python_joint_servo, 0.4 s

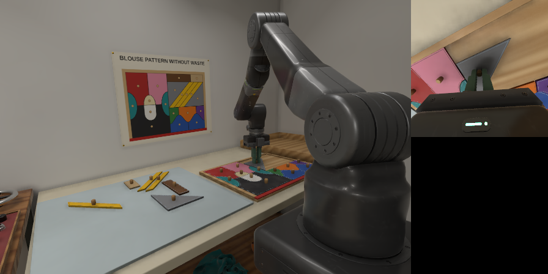R joints 25 61 67 0 51 -8, 580 -317 831, 0 0 -100, -30 -95 0, 12. Torso joints 487. Base. Camera -90 387 1128, 83 -53 -18, -55 -84 -4
arm.servo_j([0.442, 1.066, 1.175, 0.003, 0.898, -0.138])
arm.gripper.move(0.012)
torso.move(0.487)
base.move(0.000, 0.000, 0.000)

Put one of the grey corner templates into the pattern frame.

arm.servo_j([0.439, 1.064, 1.182, 0.003, 0.892, -0.136])
arm.gripper.move(0.000)
